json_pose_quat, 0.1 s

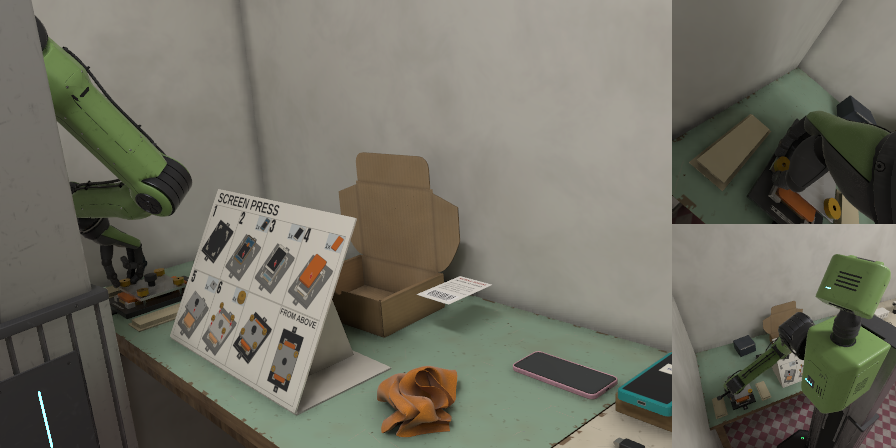R 288 -408 50, 0 8 -100, -3 -100 -8, 21, tips 14 29 125, 25 64 126, 6 66 125, -9 40 65. Base. Camera -1096 345 528, 66 -70 -26, -74 -66 -10
{"arm": {"position": [0.288, -0.408, 0.050], "rotation": [0.041, -0.999, 0.016, 0.000], "gripper": 0.021, "thumb": [0.014, 0.029, 0.125], "index": [0.025, 0.064, 0.126], "middle": [0.006, 0.066, 0.125], "ring": [-0.009, 0.040, 0.065]}, "base": [0.000, 0.000, 0.000]}

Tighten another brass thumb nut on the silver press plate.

{"arm": {"position": [0.286, -0.408, 0.049], "rotation": [0.040, -0.999, 0.016, 0.002], "gripper": 0.006, "thumb": [0.015, 0.030, 0.125], "index": [0.024, 0.057, 0.125], "middle": [0.006, 0.062, 0.125], "ring": [-0.009, 0.040, 0.066]}}
